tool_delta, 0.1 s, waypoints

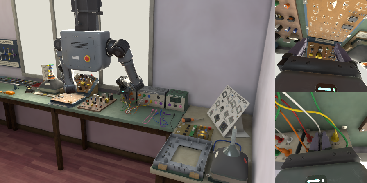R -94 832 2221, 28 91 30, -90 15 40, 12. L -635 703 2248, 16 92 35, -92 0 40, 94. Base. Camera 887, 0 33 95, 100 0 0

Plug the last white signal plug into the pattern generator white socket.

R488500501500500500488 L499500500 B500500500
